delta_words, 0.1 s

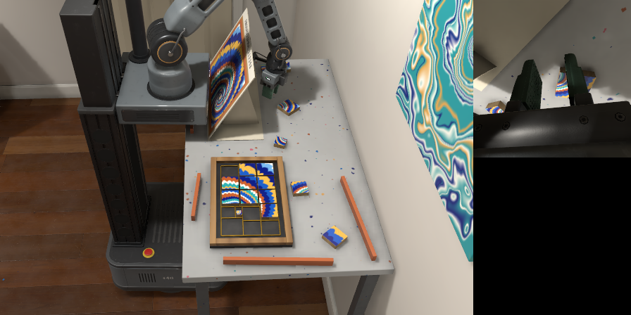R 134 1120 1430, -12 99 1, 51 5 86, 30. Base. Camera 2007, 1 71 70, 100 -1 0

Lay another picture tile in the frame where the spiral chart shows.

R left 3 down 1 away 64 tipaway 2 ccw 8 tipleft 1 B500500500
